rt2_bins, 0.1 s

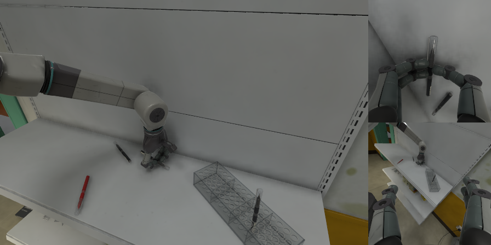R 471 -58 369, 14 93 -35, 95 -2 32, 126, tips 0 -75 146, 12 74 147, -12 74 147. L 466 632 4, 4 13 -99, -88 -47 -10, 5, tips 0 13 128, 12 -9 130, -12 -9 130. Camera 335 80 523, 33 78 -53, 92 -39 0

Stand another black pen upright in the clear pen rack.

0 128 128 128 128 128 128 0 128 128 128 128 128 128 128 128 128 127 128 134 128 127 128 255 128 127 128 128 128 128 128 128 128
